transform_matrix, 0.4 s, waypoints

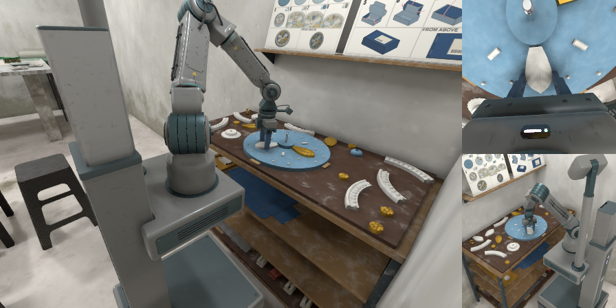R 441 55 47, 0 0 -100, -47 -88 0, 54. Base. Camera -199 -502 458, 55 68 -49, 78 -62 2
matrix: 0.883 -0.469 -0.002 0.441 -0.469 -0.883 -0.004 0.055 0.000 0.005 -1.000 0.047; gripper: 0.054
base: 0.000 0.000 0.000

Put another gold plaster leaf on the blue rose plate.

matrix: 0.883 -0.469 -0.002 0.441 -0.469 -0.883 -0.004 0.055 0.000 0.004 -1.000 0.043; gripper: 0.069
